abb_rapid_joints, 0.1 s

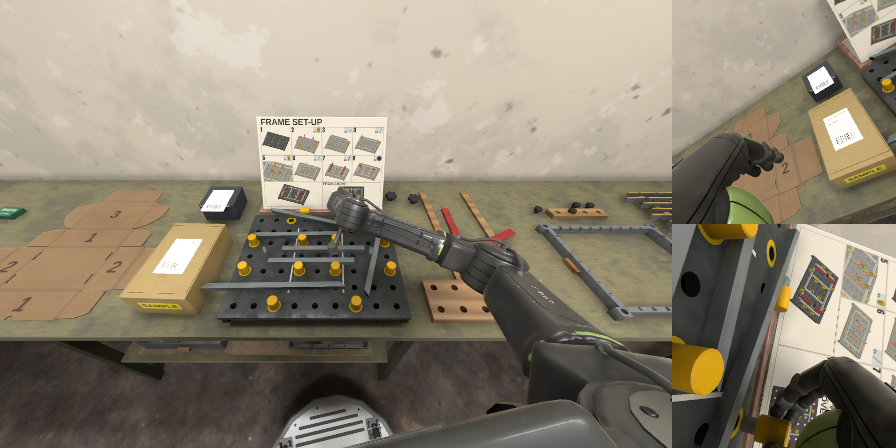R joints 57 28 -67 93 8 -71 6, 629 -152 910, 49 -58 -65, 76 64 0, 19, tips 15 30 124, 23 63 125, 6 64 125, -10 43 56, -22 42 51. L joints 74 108 -34 120 104 -86 20, 303 432 1179, 0 0 -100, -100 0 0, 96, tips 15 12 123, 21 -106 124, 4 -106 125, -13 -107 122, -28 -104 102. Torso joints 418. Base. Head -10 45. Camera 102 -12 1390, 70 -13 -71, -18 -98 0
T_ROB_R: MoveAbsJ [56.9,27.9,-67.0,92.8,8.1,-70.5,6.3], vmax, fine, tool0;
T_ROB_R: g_MoveTo 18.7;
T_ROB_R: Set_thumb [15.5,29.9,124.1];
T_ROB_R: Set_index [23.4,63.4,125.1];
T_ROB_R: Set_middle [6.1,63.8,125.3];
T_ROB_R: Set_ring [-10.5,42.7,55.5];
T_ROB_R: Set_little [-21.9,41.6,50.6];
T_ROB_L: MoveAbsJ [73.5,107.6,-33.9,120.3,104.0,-86.3,19.7], vmax, fine, tool0;
T_ROB_L: g_MoveTo 96.0;
T_ROB_L: Set_thumb [15.1,12.0,123.1];
T_ROB_L: Set_index [21.1,-105.7,124.2];
T_ROB_L: Set_middle [4.0,-106.2,125.3];
T_ROB_L: Set_ring [-12.5,-106.9,121.5];
T_ROB_L: Set_little [-28.1,-104.4,102.2];
Set_torso [418.1];
Set_base [0.0,0.0,0.0];
Set_head [-10.1,44.9];

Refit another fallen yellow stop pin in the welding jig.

T_ROB_R: MoveAbsJ [56.7,27.9,-67.1,92.9,7.7,-70.4,6.5], vmax, fine, tool0;
T_ROB_R: g_MoveTo 3.9;
T_ROB_R: Set_thumb [16.4,45.7,119.3];
T_ROB_R: Set_index [22.5,56.4,123.1];
T_ROB_R: Set_middle [5.5,55.1,122.4];
T_ROB_R: Set_ring [-10.7,43.0,55.1];
T_ROB_R: Set_little [-21.5,41.6,50.6];
Set_base [-0.1,0.1,0.0];
Set_head [-10.0,44.9];
